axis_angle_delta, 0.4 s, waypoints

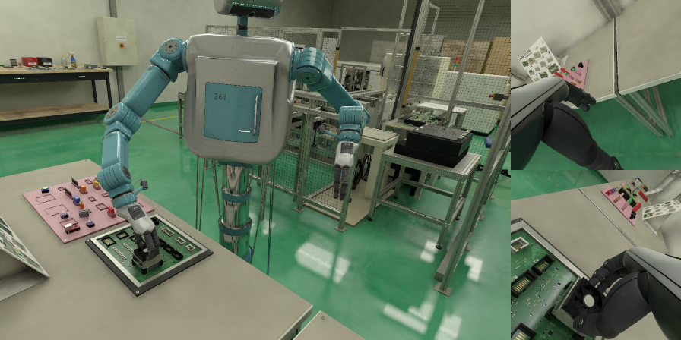R 490 -137 56, 0 1 -100, 51 86 1, 44, tips 16 16 124, 24 75 125, 6 75 126. L 257 376 229, 0 0 -100, -100 0 0, 96, tips 15 12 123, 21 -106 124, 4 -106 125. Base. Camera 1157 280 622, -91 -16 -38, -20 98 6

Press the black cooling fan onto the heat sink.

right position: 0.0 0.0 0.3; gripper: 3.0; thumb: 0.2 3.4 -0.9; index: -0.2 -1.7 -0.4; middle: 0.1 -1.6 -0.6
left position: -0.1 0.0 0.0
base: -0.1 0.0 0.0
